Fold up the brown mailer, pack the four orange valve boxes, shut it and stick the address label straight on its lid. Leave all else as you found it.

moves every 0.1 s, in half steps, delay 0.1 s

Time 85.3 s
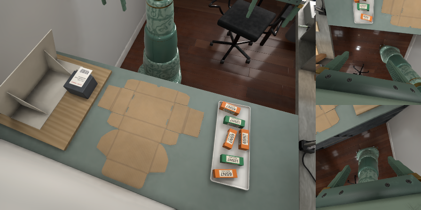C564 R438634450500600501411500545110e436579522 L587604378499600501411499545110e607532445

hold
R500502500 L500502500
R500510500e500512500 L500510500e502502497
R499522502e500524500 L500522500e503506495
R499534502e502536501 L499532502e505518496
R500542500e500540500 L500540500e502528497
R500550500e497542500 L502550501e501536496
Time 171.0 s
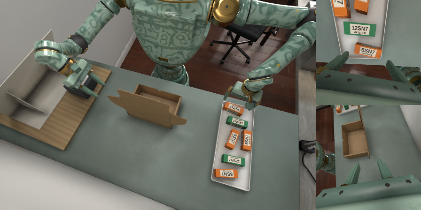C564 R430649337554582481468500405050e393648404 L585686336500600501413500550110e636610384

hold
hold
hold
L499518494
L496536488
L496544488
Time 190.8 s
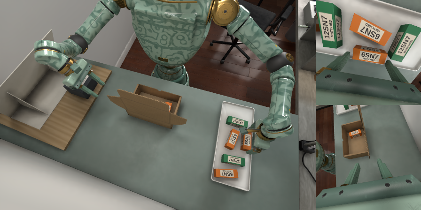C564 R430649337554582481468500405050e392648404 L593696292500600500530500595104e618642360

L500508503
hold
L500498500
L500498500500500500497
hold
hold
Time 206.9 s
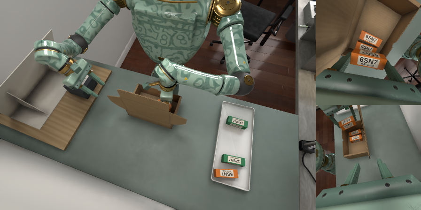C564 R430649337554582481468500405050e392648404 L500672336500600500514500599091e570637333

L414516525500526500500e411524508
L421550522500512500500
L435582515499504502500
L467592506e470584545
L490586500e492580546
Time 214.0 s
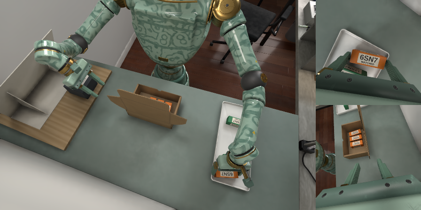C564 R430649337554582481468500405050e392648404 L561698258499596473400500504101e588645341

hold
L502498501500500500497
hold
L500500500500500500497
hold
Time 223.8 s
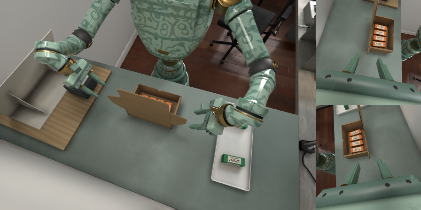C564 R430649337554582481468500405050e399644407 L523649303447582523540500592051e591632345

hold
hold
hold
R498498499 L498498499 B499501500
R495498497 L495498497 B497502500
R492498494 L492498494 B495503499
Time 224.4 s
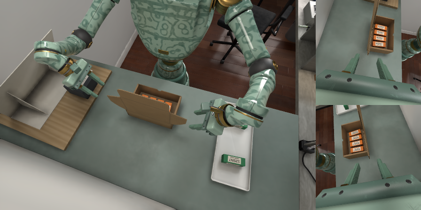C564 R430649337554582481468500405050e399644407 L523649303447582523540500592051e591631345

R489498492 L490498493 B493505499
R486498488 L487498491 B492506498
R484498484 L485498487500498500500 B490507498
R483498483500498500500 L483498486 B489508498
R478498482 L480500486 B488509498
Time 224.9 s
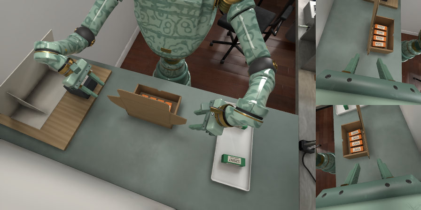C564 R430649337554582481467500405050e403642409 L523649302447582523540500592051e590631345

R478498482 L479500485 B488509498
R479500481 L478498482 B487509498
R477500481 L478498482500498500500 B487509498
R477498481 L480498483 B487509498
R480496483499498502500 L480498486 B488509498
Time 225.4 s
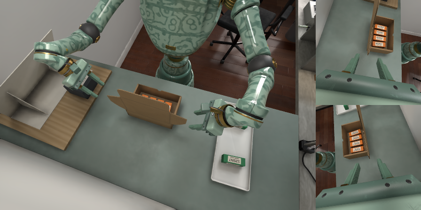C564 R430649337555582482467500405050e410638410 L523649303447582524540499592051e589629346

R483500483 L483500486 B489508498
R482500484 L483498486 B490507498
R485500487e512492484 L485498490498498499500 B491506498
R487498491 L487498494 B493506499
R491498491 L492498494 B495504499
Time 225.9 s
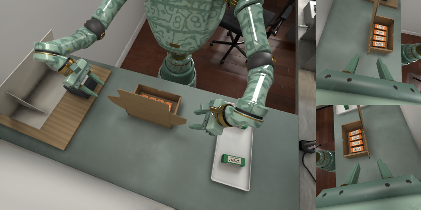C564 R430649337554582482468500405050e418634411 L523649303448582523540500592051e588627348

R495498494 L496500495 B497503500
L495500497
hold
hold
hold
R518512506504520498514 L492512514504480498513
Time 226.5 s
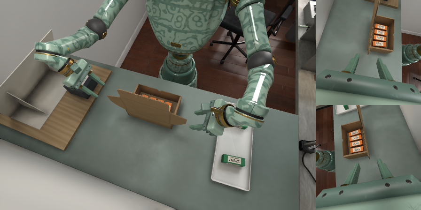C564 R430649337554582481468500405050e420633410 L523649302448582523540500592051e588626348

R539528508510536497510 L483526527508462496509
R544540504510532497500 L476536530507466497500
R537542497504518498500 L475540521504480498500
R533546489 L469548512503490500500
R526544487500502500460 L469546510502498501460
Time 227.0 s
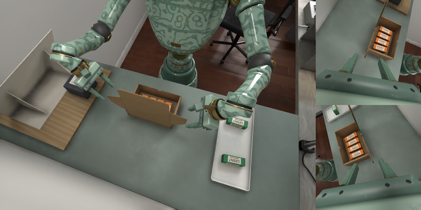C564 R438656337551582475449505414060e423643415 L519656307446583515519495598060e592634352

R517526493500500500460e523516495 L481528506500500500460
R506508499500500500470 L495508504500500500470
hold
hold
hold
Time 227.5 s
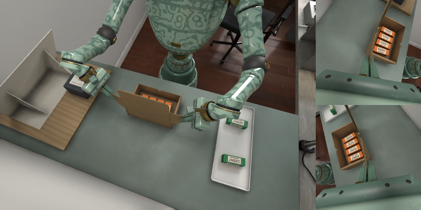C564 R442662335551582474448506415002e428646414 L514662309445582515518494598002e589638353

hold
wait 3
R505500511500524503506 L502500511498476499506
R513500519499546504500 L504498522497454498500
R519500526499556504500e507552549 L502500531497444498500e546532528
R520500524498558503500e513548544 L498500533496444499500e538528527
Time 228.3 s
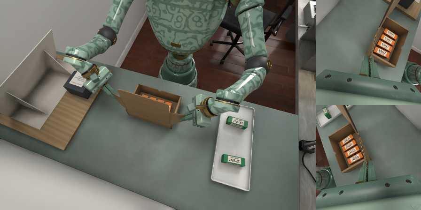C564 R443662337545582466435504424002e427651419 L515662311444583504501496600002e595641356

R522502521498556503500e519544538 L495500531494444501500e527524524
R526502519495556504506 L494502533494446501500e517522522
R529504518493556503500 L491504533493446503500
R530506516490556503500 L488506534489446505500
R531506515489554502500 L484506533488446506506
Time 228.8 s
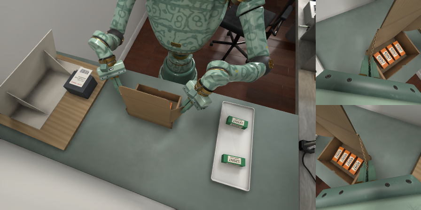C564 R449663342518581445406499467003e433663429 L514662319450581471450501587003e601648362

R534508512486554500500 L482508532490446507500
R533510509483554500500 L481510531487446511500
R534512507481554499500 L479512529486448512500
R534512507480552498500 L478512528487448515500
R533516506476550495500 L477514525484450518500
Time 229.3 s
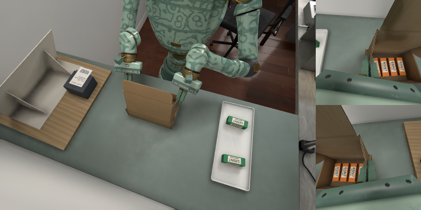C564 R457665345484572432402497520003e448672435 L510664326467572439413503550003e592658369

R529522508470540498500 L484522526476462520500
R525528513462526505500e483514549 L491528526466476520500
R519534518458510514500 L499534526459490520500
R511540520456496520500 L504540522454502516500e557498506
R506546519454490524500 L508546520449510510500e558488497
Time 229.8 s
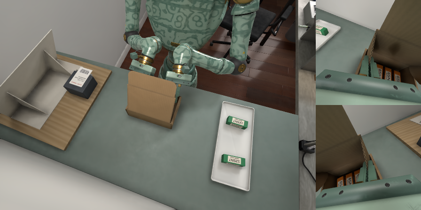C564 R463670348459548422414507550003e450676446 L507670332479548415402492520003e588667379

R506546516456488528500 L508546516448512507500e544490500
R505530511474492519500 L505532511468508504500e522496503
R505514503491496509500
L498504503500502497500
hold
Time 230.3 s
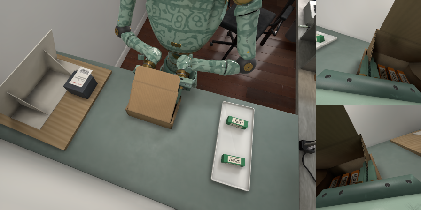C564 R463678352459515410410507542003e438674456 L509678335471515405404492528003e597665379

L498504503500502497513
hold
L500502500501502496500
L501500498
L503496502500502497500
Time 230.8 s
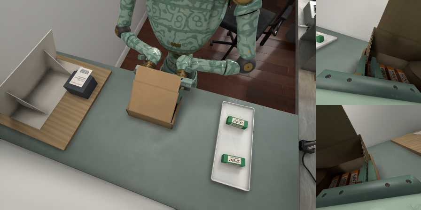C564 R464678352460515410409507542003e438674456 L509678336471515406404493528016e598665379

L508478523
L516458546
L521448557e514508518
L524450549501502498500
L543464508503508492500
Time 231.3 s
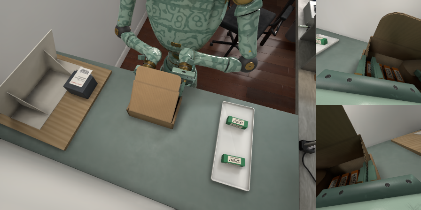C564 R464678352460516410409507541003e438674456 L512671343470516406405495530016e600666382

L565478463507516483500
L567482437510522475500e601402447
L555478433512526472500e590386446
L531478446514530466500e568386453
L511478456519536459500
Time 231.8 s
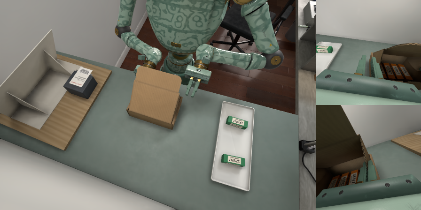C564 R464678352460516410409507541003e438675456 L526664336459528413411507545016e620648373

L499476460520538458500
L495472462520540458500
L492470467521540456500
L487468474521540456540
L482464484521540456540
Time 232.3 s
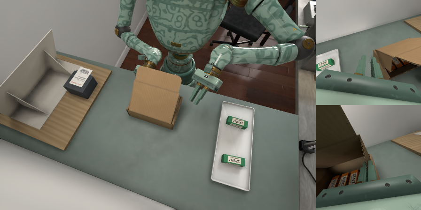C564 R464678352460515410409506541003e438674456 L527659326449556435435525572016e627623363

L476462495521540456540
L471460506521542456535
L468458517523542457500
L465458525523542457500
L462462529520540458500
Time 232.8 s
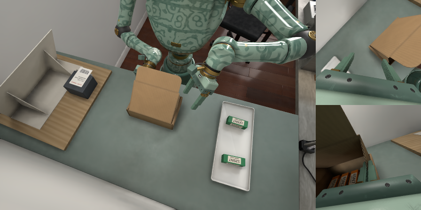C564 R464678352460515410409506541003e438674456 L520648324461586469483526595081e613608352

L453468535518536461500
L441474542517532466500
L426484548514528470500
L417496554511522474500
L415504558511520478500
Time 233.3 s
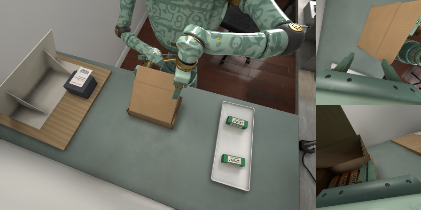C564 R464678352460515410409506541003e438674456 L506640334486599493521510597081e585594345

L420504554509520480500
L450502536506512487500
L481500513
hold
hold
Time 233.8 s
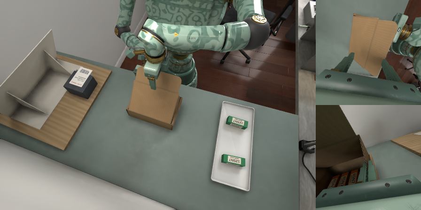C564 R464679352460515410409506541003e438674456 L490641344501600500535499594081e563590347

hold
hold
L509528494500502500500
L516554492500504500500
L515556503500504500500
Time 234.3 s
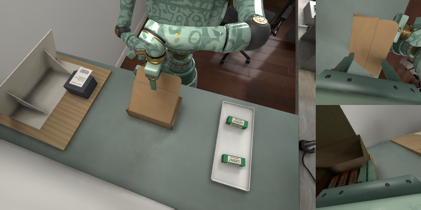C564 R464678352460516410409506541003e438674456 L490641344500600500535500594081e564591347

L513540516
L508534520
L507534515
L505534511
L503532507
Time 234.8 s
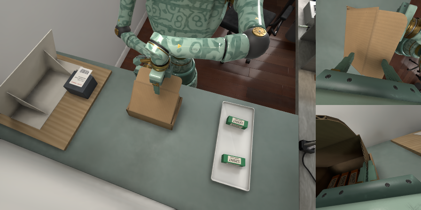C564 R464679352460515410409506541003e438674456 L493654346500600500536500593080e566599346

L500532500
L498532496
L499530492
L498528489498500499496
L498524489500500500500
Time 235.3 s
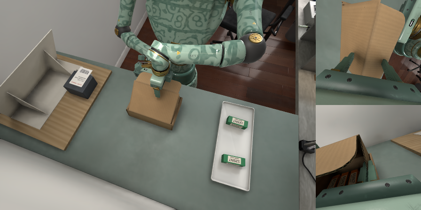C564 R464679352460516410409506541003e438674456 L493662346500600501536499593081e566604346

L497522490500500500495
L497516490488500504500
L496516488474498509490
L496512488469498512500
L497510490469500512490
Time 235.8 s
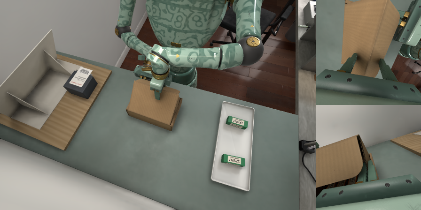C564 R464679352459516410409506542003e438674456 L493665344499600496537505593064e567606346

L496506488466500513500
L496508485464500513490
L494510481462500515489
L492510480462498515490
L493510478462496515490
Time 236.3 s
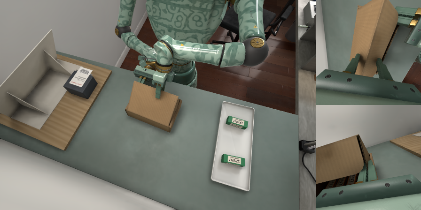C564 R463679351458515410410504543003e438674455 L492666342485592464535539585048e570607345

L491508479462496515490
R512496504500496493506 L492508484475496511490
R512496504 L494508488490496507490
L496510495498498503490
R506496502498496496506 L498510499502498501490
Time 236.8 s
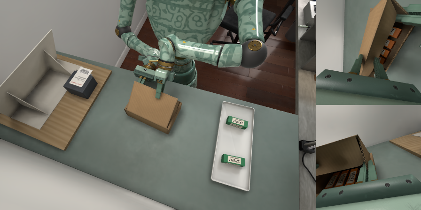C564 R463679352458516411410504543004e439675455 L490665338477579443529562573032e571610345

L500510500503498500490
hold
hold
R503494502498496496510 L504516508523500492500
R500494503 L508518516543500484513
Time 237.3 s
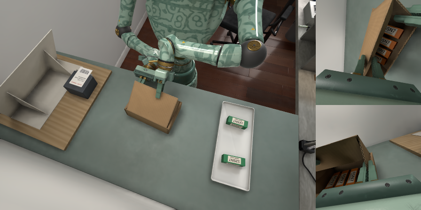C564 R463679352458516411410505543004e439675455 L490665338478578441529563572020e570609345

R496500502 L507506517553498481500
R497500505 L506500519553498481517
R509496526 L504498515535500488500
R520492548
R528488561e505506538
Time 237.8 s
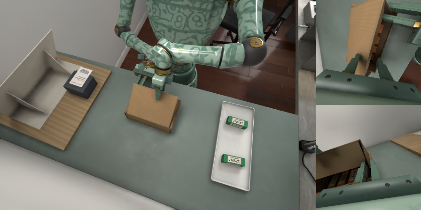C564 R464678354460516410409507541014e438674458 L492667342491596475535526590051e569607345

R520488558502500501500 L500500503497500500500
R478486541508496499500 L500506503490500503500
R435482523517494497497 L501512506484500506497
R415476506522492496500e418456515 L503516507481500506500
R417470495526490494497e415448499 L504518508480500508500
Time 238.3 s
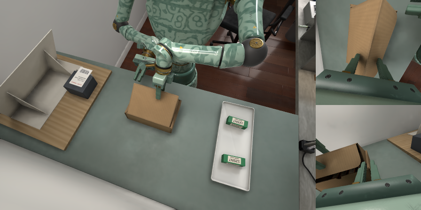C564 R461675366462522410408505539011e432672468 L492668342489595470535532588049e570608345

R430466485536486494500e422446479 L504522508479500509500
R441464476546482491497e432448454 L505526511477500508500
R453458469551478490500e441444434 L506530512474500509500
R461454472553478488500e449440423 L506530512479500509500
R470454484554478487500 L507520515504500498500
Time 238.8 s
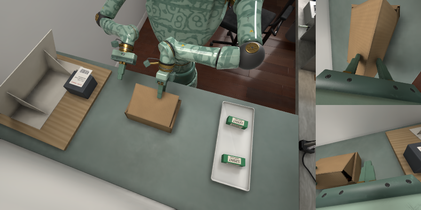C564 R443666361477554419404499527000e412658460 L493674345481585451531552579048e570613346

R481460496554478487500 L507510517532500486508
R488462506554478489500 L507502522546500484500
R494466513551480490500 L509504526546500484520
R499478512533486492500 L510510524539500486500
L506516519533500489503
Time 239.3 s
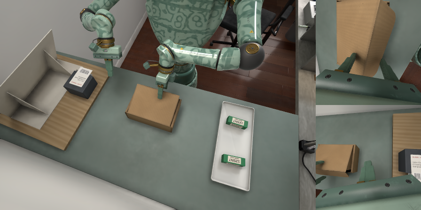C564 R437655360495584446400500509000e403640441 L495677349488594468534534588071e570612346

L505524513520500492500
L504526508
L502524504
L503520502
L502518501
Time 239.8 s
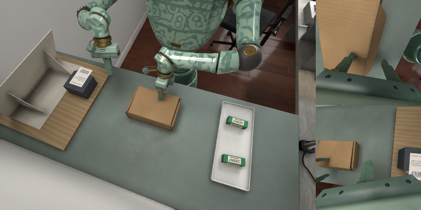C564 R437653361500589455400502505000e402637439 L496682353495599487536514592080e569615346

R500500500 L502516501
L502514501
L502514501
hold
hold
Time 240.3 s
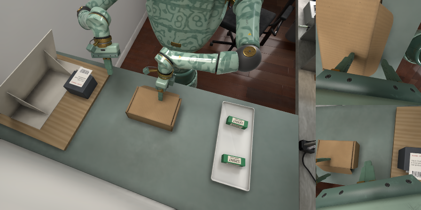C564 R437653361500589455400502505000e402638439 L496684353494599485536516592080e570616346

hold
L507474493506500502464
L515436486505500506500
L522410479505500513500
L529408476504500518500
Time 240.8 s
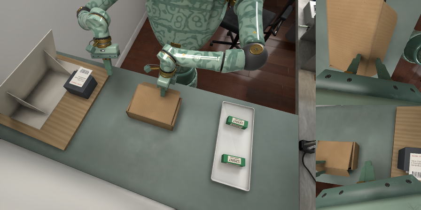C564 R437654361500589455400502505000e402638439 L498675351490599487535516592044e573613345

L533412467502498521500
L536418459499498522500
L538424453497498522500
L538432453495498521500
L525458471495498514500
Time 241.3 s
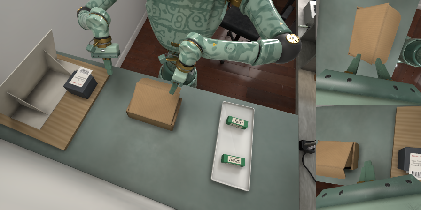C564 R437653361500589455400502505000e402638439 L507653340471595486530522593044e594604345

L510484490
hold
hold
R514512490505476503540 L465512522501500481540
R529524479509452509540 L432524540503498465500
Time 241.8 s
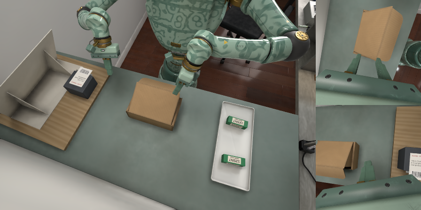C564 R437654361500589455400502503000e402638439 L509650338469594485529525593049e600604347

R530532475509440509540 L422536545503498461500
R529532476510438507540e529520466 L436546538503500465500
R535530478511440508531e531518463 L465558525501500478500
R537528479510440510500e533512460 L489562509
R535528478509440509500e533508460 L499542502
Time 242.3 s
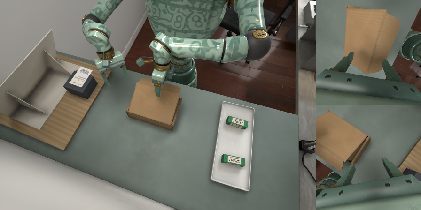C564 R446662354515594469413497451080e409642431 L493662347496599487534513593084e569600345

R531530478509440509500e534506458 L500516500
R529530479509442509500e537504455
R529530479509442509500e540502455
R527540482509448509500e541506463
R520548485507456507500e541514473
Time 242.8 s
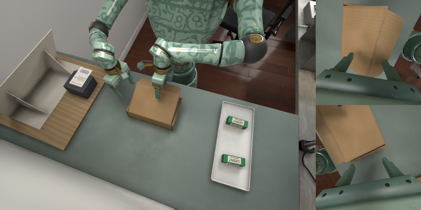C564 R453669349520597485448498415080e418643420 L493666347496599487534514593084e568604345

R511556491505474503500
R504554498
R499542502
R499526502497500500500
R500512500
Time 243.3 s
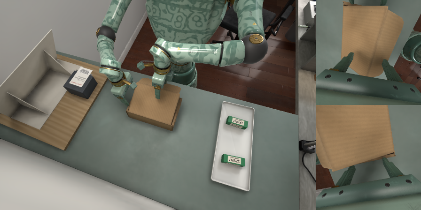C564 R456683347520598494467501406080e426648417 L493666347496599487534514593084e568603345

R502506501 L502500501
hold
hold
R500508500 L500516500493500503500
R500510500 L501532498489500505500
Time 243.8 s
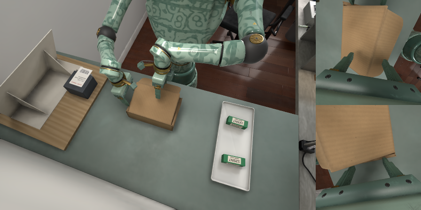C564 R456684347520598493467500406080e426649418 L493666347496599487534514593084e568604345

L500526497489500505500
L497510493493500503493
L497500490
L496496488500500500493
L496494488499500502500
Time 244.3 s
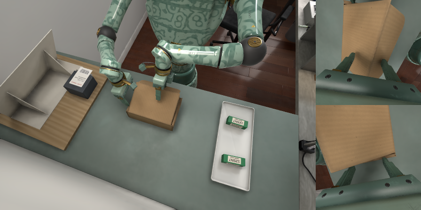C564 R456684347521598493467500406080e426649418 L493671346493598480533521592070e568607345

L495496487496500502491
L496498488493500503500
L495500489492500501492e500508500
L497502490489500502500
L497504490488500504500
